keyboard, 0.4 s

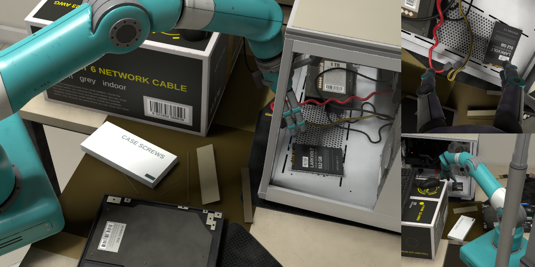R 194 751 789, 35 94 -2, 17 -8 -98, 106, tips 0 -65 122, 10 62 123, -10 63 123. Camera 846, 2 72 69, 100 -2 0

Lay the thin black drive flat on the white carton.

> d11 r1 s33 i1 e15 l1
